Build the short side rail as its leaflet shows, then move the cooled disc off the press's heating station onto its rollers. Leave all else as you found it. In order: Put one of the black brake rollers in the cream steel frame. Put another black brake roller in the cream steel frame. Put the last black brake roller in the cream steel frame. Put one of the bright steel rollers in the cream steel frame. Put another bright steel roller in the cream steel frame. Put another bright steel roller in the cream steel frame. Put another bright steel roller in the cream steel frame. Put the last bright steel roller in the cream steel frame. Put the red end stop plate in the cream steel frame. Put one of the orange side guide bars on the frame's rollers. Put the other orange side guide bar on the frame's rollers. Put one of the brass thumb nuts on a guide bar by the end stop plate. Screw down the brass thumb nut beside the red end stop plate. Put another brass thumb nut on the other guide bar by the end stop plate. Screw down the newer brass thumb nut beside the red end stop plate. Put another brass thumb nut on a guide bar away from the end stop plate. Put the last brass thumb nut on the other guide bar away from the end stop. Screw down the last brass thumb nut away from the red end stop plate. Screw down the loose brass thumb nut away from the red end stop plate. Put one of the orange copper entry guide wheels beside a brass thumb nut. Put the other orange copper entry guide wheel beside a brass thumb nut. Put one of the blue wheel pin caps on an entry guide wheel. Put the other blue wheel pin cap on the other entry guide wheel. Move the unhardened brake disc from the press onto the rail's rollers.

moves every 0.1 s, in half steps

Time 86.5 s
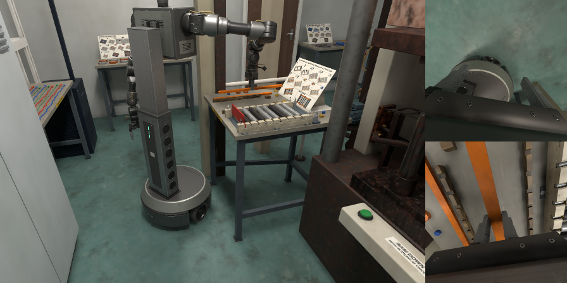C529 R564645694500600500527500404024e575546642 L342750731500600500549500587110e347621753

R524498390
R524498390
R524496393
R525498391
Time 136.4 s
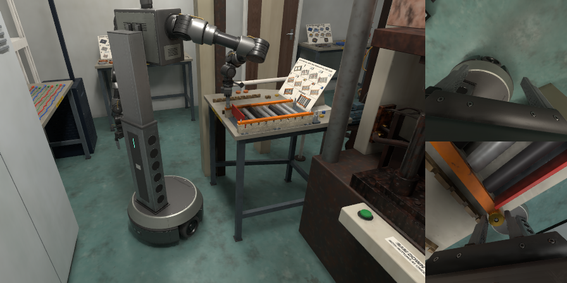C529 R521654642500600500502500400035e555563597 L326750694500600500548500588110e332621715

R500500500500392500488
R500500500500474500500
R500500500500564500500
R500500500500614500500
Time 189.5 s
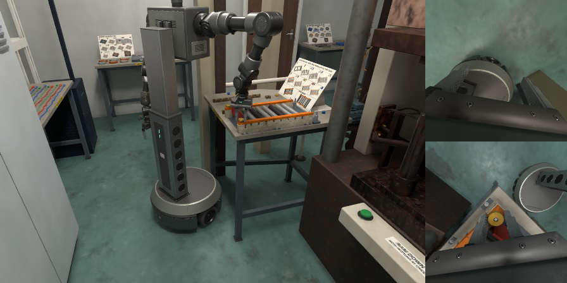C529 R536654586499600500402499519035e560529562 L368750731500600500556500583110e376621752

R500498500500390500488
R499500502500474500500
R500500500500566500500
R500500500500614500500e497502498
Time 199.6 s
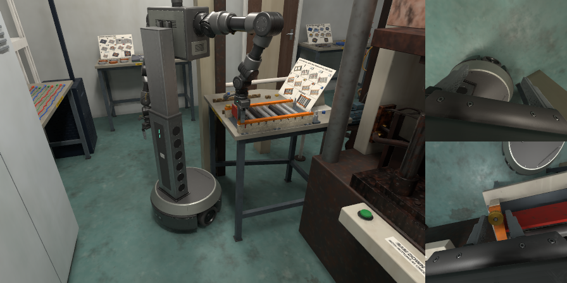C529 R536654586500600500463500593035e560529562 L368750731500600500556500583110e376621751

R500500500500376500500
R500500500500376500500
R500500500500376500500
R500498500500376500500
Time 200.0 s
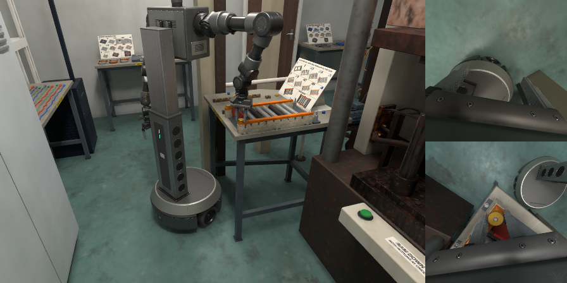C529 R536654586500600500405500530034e560529562 L368750731500600500556500583110e376621752

R500498500500392500465
R500500500500474500500
R500500500500564500500e497502498
R500500500500614500500
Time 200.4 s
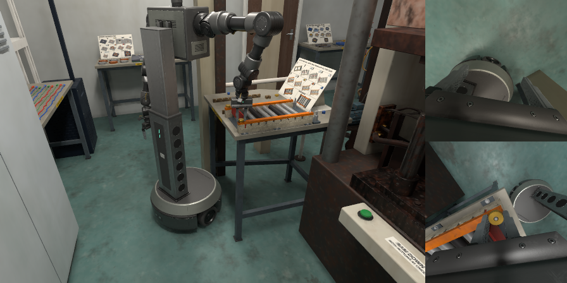C529 R536653586500600500400500508029e560528562 L368750731500600500556500583110e376621752

R500500500500624500500
R499500502500624500500
R499500502500626500500
R497500501499624502500e495504497
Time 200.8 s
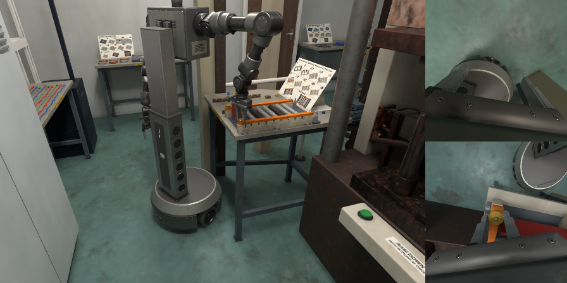C529 R537654586500600500443500582029e560529562 L368750731500600500556500583110e376621752

R497500501499618502500
R497500501500576500500
R497500501502532501500
R499500502
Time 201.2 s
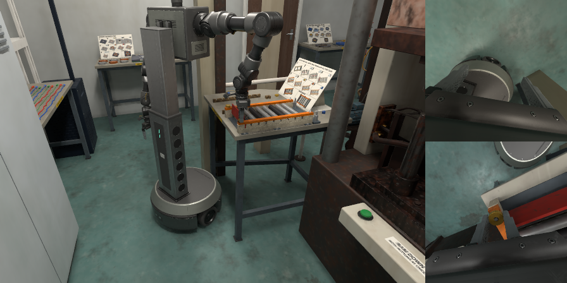C529 R536654586500600500495500600029e560529562 L368750731500600500556500583110e376621751

hold
hold
R499500502500452500510
R501498503500402500506
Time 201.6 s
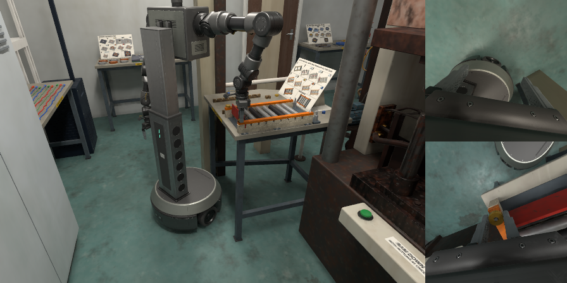C529 R536654586499600500484500599028e560529562 L368750731500600500556500583110e376621751

R501498503501378498500
R500500500501376498500
R498500499500376500500
R500500500500392500465e498500499
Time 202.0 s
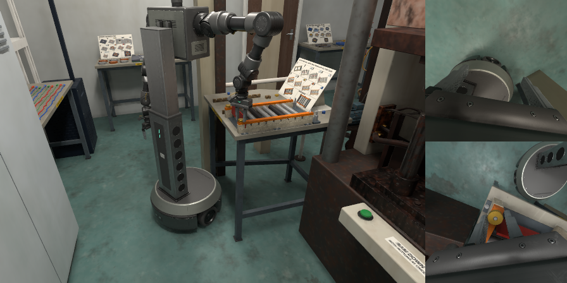C529 R536653587500600500413500550034e560529562 L368750731500600500556500583110e376621751

R500500500500476500500
R499500502500564500500
R499500502500612500500
R498500499500624500500
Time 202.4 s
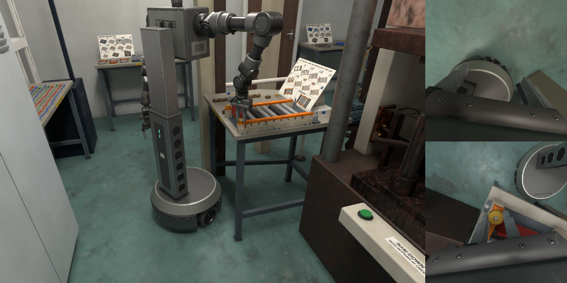C529 R537653586500600500426500567029e560528562 L368750731500600500556500583110e376621752

R497500501500626500500e496500495
R497500501500618500500
R497500501501578503500
R496500503502534501500
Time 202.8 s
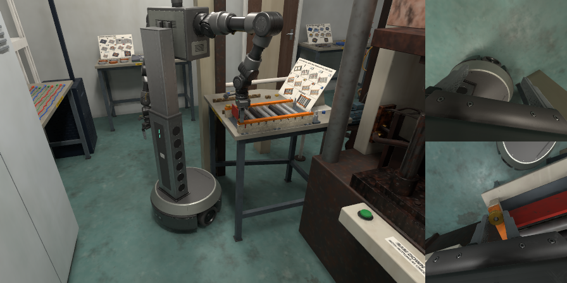C529 R536654586500600500492500600029e560528562 L368750731500600500556500583110e376621752

R499498502500508500500
hold
hold
hold
R499498502500500500510
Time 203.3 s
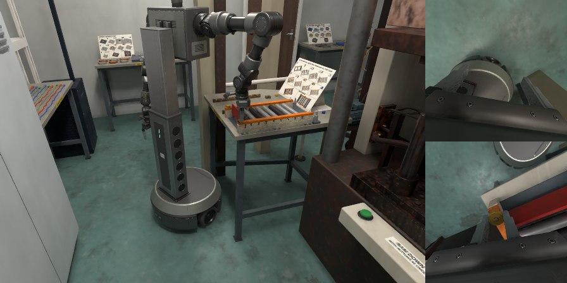C529 R536654586500600500495500600028e560529562 L368750731500600500556500583110e376621752

R499498502500500500507
hold
hold
R503482502
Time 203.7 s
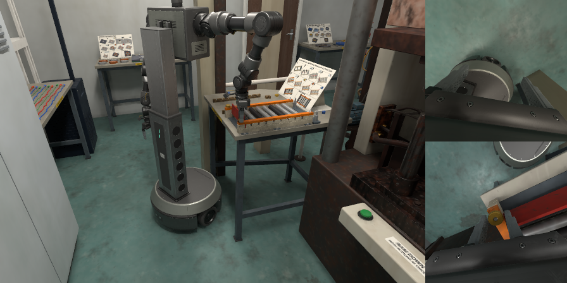C529 R536653586500600500495500600035e560528562 L368750731500600500556500583110e376621752

R508448507
R522436522500488500508
R543454542500464500500
R564478563500446500500
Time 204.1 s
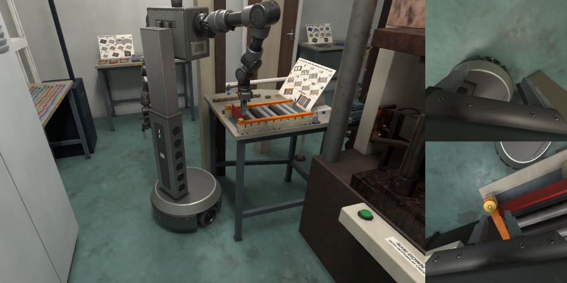C529 R541643591500600500484500599038e556519560 L368750731500600500556500583110e376621752

R578492573500438500500
R585500577500438500500
R586502580500438500500
R579500580498438499500
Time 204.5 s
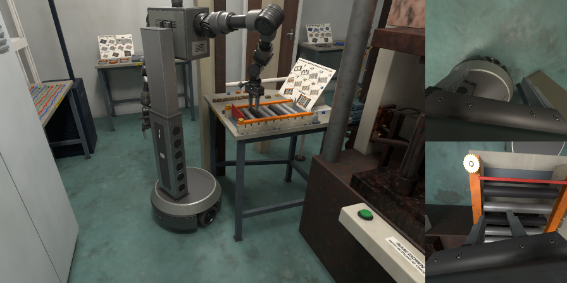C529 R558642607500600501443499582043e562526564 L368750731500600500556500583110e376621752

R576498581498438499500
R576500586498436499500
R576502586500436500500
R575502587500436500500
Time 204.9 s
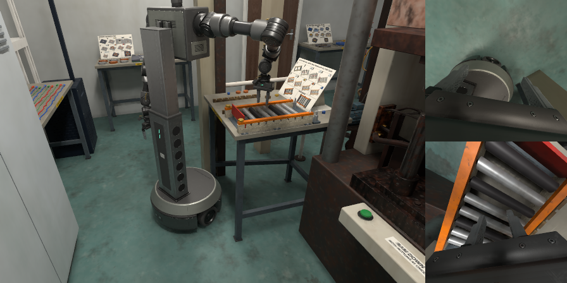C529 R573642625500600500412500548043e571540573 L368750731500600500556500583110e376621752

R572500585498438499500e546558566
R570500589498438499500e546550574
R570498589498438499500
R566500591500438500500
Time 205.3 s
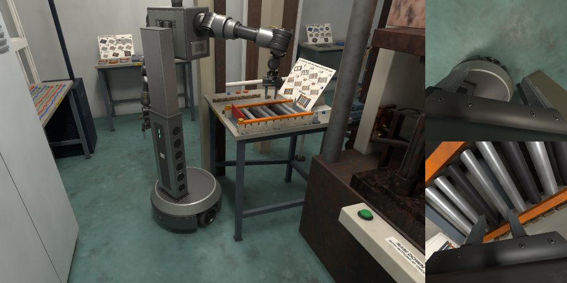C529 R588642643499600500400499504043e580551588 L368750731500600500556500583110e376621752

R566500591501438498500e541520591
R565502593501436498500e543498599
R565500593501436498500e542482606
R563498597499436497500e536482609
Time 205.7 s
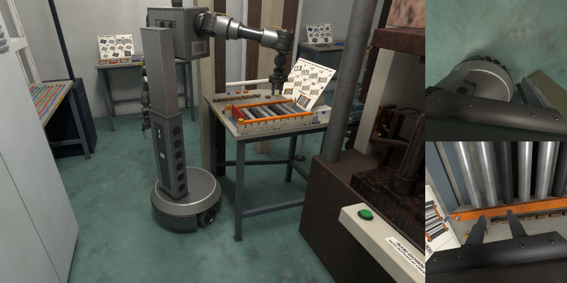C529 R601642663499600500408499460043e588552608 L368750731500600500556500583110e376621752

R561498596499438497500
R559498596500438500500
R557500596500438500500
R556502597501436498500
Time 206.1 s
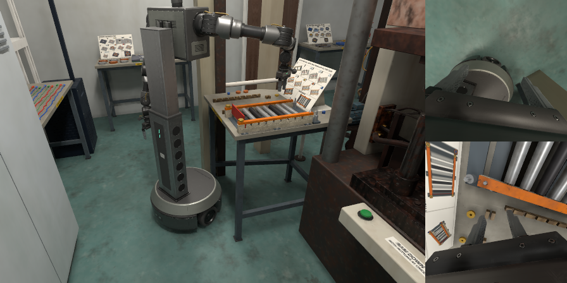C529 R614642683499600500435499424043e592551631 L368750731500600500556500583110e376621752

R555504599501436498500
R547516588501444498500
R536540570501456498500
R524564543501472498500
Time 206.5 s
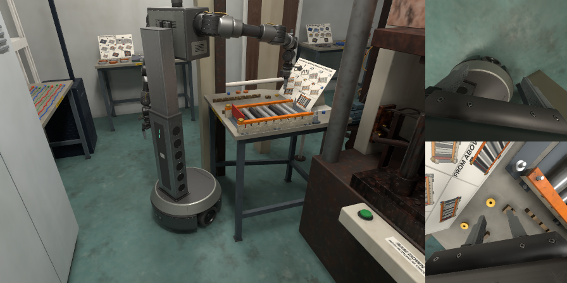C529 R623645701499600500470500405043e589553657 L368750731500600500556500583110e376621752

R513584518
R503574502
R499542497
hold
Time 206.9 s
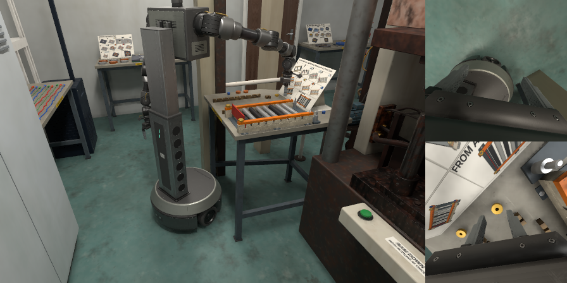C529 R625658704500600500475500403043e584561668 L368750731500600500556500583110e376621752

hold
hold
hold
hold
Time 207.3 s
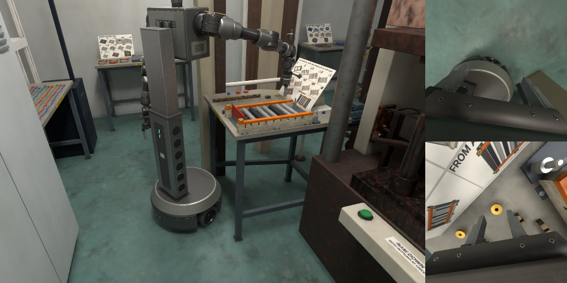C529 R625658704500600500475500403043e584562667 L368750731500600500556500583110e376621752

R501502498
hold
R500502500
hold
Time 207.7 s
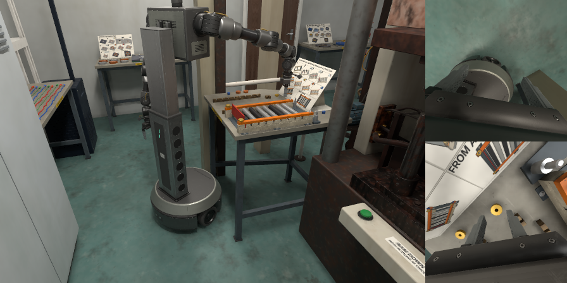C529 R625659703500600500475500403043e584562667 L368750731500600500556500583110e376621752

hold
hold
R496520500498498499500
R493540501
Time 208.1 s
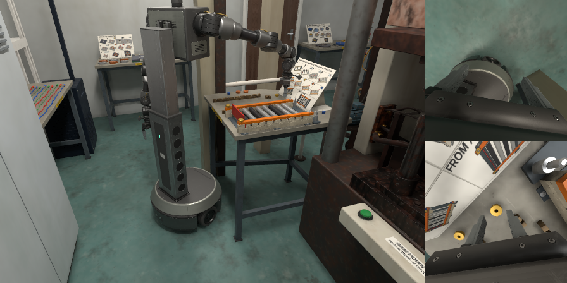C529 R624661703500600500476500403043e583563668 L368750731500600500556500583110e376621752

R495554502499500502500
R500552500
R501538503
R501522503
